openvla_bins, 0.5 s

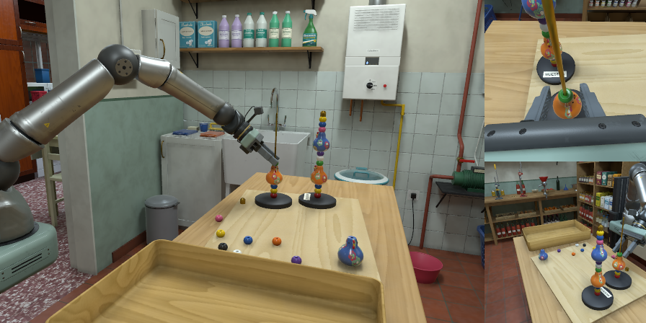R 105 -6 1142, 74 67 3, -16 22 -96, 44. Camera 406, 2 -97 -22

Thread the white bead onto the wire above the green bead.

101 124 122 128 133 129 101
